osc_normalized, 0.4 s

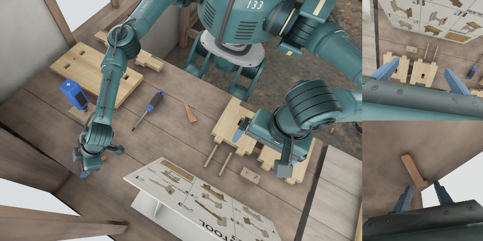R 711 -198 22, 41 -31 -86, 62 79 1, 54. L 470 250 276, 0 0 -100, 0 -100 0, 110. Base. Camera 724 152 750, -42 -19 -89, -51 86 6

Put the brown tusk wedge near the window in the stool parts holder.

[0.000, -0.003, -0.037, 0.000, 0.000, 0.000, 0.02, 0.000, 0.000, 0.000, 0.000, 0.000, 0.000, -1.00, 0.000, 0.000, 0.000]
